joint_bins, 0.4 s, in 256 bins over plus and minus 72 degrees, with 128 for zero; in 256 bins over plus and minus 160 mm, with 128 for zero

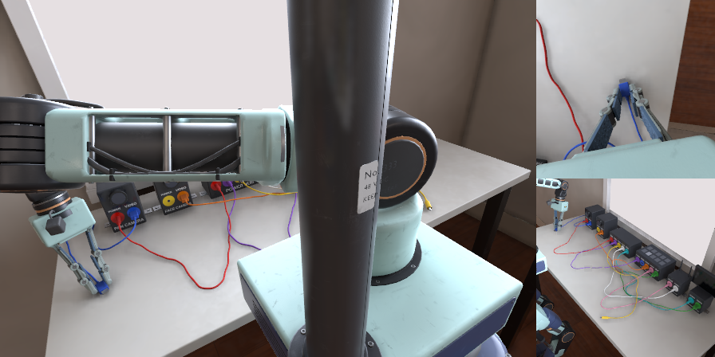R joints -73 79 -61 70 66 83 171, 409 399 803, -24 -9 -97, -35 94 0, 19. Torso joints 365. Base. Camera -217 245 1303, 79 -36 -50, -46 -88 -10

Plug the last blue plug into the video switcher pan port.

127 127 126 130 128 130 127 17 128 128 128 128
